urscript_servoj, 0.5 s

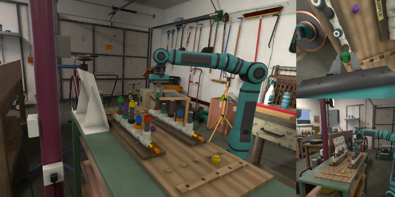R joints 33 -7 95 0 92 71, 503 -282 173, 0 0 -100, 97 -24 0, 28. Camera 1126 525 376, -55 -80 -22, -83 55 6
servoj([0.5679, -0.1158, 1.6558, 0.0011, 1.6004, 1.2452])
rq_move(191)

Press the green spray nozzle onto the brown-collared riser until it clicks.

servoj([0.5696, -0.1202, 1.6695, 0.0017, 1.5890, 1.2435])
rq_move(254)
